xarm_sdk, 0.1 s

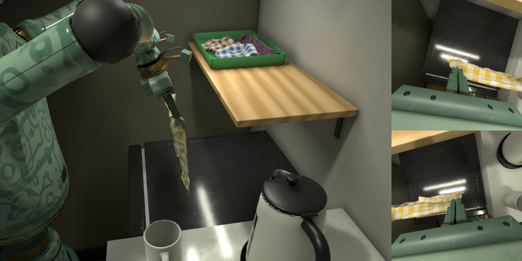R 454 -2 307, 36 0 -93, -1 -100 -1, 2. L 452 205 291, 37 0 -93, 0 -100 0, 2. Base. Camera 348 -768 679, 18 86 -48, 98 -21 -1
right.set_servo_cartesian([454.4, -1.7, 307.2, -179.6, -21.0, -0.6])
right.set_gripper_position(12)
left.set_servo_cartesian([452.0, 205.5, 291.3, -180.0, -21.7, 0.0])
left.set_gripper_position(15)
base.move(0.0, 0.0, 0.0)

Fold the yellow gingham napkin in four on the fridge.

right.set_servo_cartesian([479.7, -2.1, 306.3, -179.6, -27.2, -0.6])
right.set_gripper_position(0)
left.set_servo_cartesian([477.5, 205.4, 290.4, -179.8, -27.5, -0.1])
left.set_gripper_position(8)
base.move(0.2, 0.0, 0.0)
